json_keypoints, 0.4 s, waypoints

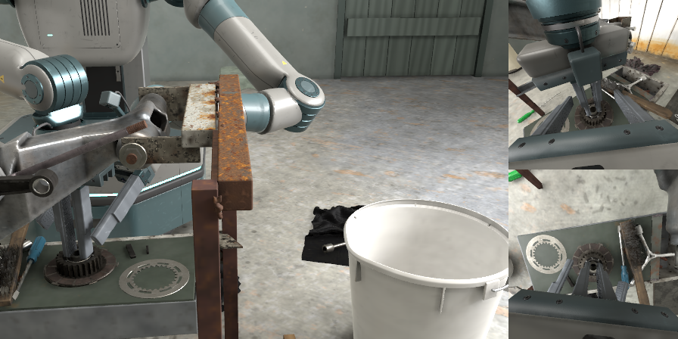R 696 103 276, 0 0 -100, -26 -97 0, 16. L 693 98 311, 74 -44 -50, -51 -86 0, 100. Camera 1438 332 701, -93 6 -38, 6 100 0
{"right": {"points": [696.3, 102.9, 395.9, 700.9, 120.4, 275.9, 691.6, 85.7, 275.9]}, "left": {"points": [603.4, 150.3, 371.5, 662.4, 46.3, 310.7, 723.2, 149.6, 311.1]}}

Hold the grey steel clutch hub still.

{"right": {"points": [697.2, 103.8, 402.1, 707.0, 140.9, 282.0, 687.5, 66.1, 282.2]}, "left": {"points": [605.4, 159.0, 340.9, 658.8, 44.8, 280.4, 731.3, 169.0, 280.8]}}
